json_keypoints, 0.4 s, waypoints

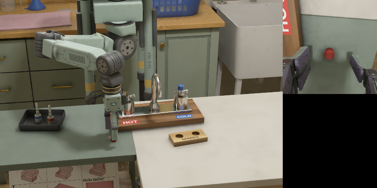R 722 -67 44, 0 0 -100, 100 7 0, 68. Camera 2087 -123 838, -89 10 -44, 12 99 -2
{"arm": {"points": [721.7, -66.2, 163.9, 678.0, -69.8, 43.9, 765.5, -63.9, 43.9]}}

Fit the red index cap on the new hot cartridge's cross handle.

{"arm": {"points": [721.3, -66.9, 141.7, 694.7, -69.2, 21.7, 748.1, -65.6, 21.7]}}
